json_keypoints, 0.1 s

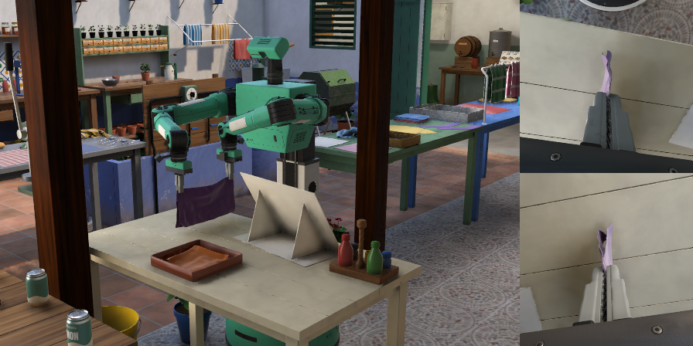R 669 6 187, -1 0 -100, -3 -100 0, 2. L 385 17 188, -1 1 -100, 4 100 1, 2. Base. Camera 2434 1944 887, -74 -63 -24, -65 76 -1
{"right": {"points": [669.8, 6.6, 306.9, 669.3, 17.5, 186.9, 668.6, -4.9, 186.9]}, "left": {"points": [385.6, 15.5, 307.6, 385.1, 27.6, 187.7, 384.3, 5.6, 187.5]}, "base": [0.0, 0.0, 0.000]}

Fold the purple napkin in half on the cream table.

{"right": {"points": [669.0, -10.2, 312.8, 668.5, 2.3, 192.8, 667.7, -23.3, 192.9]}, "left": {"points": [386.3, 7.9, 313.9, 385.5, 18.9, 194.0, 385.0, -1.1, 193.8]}}
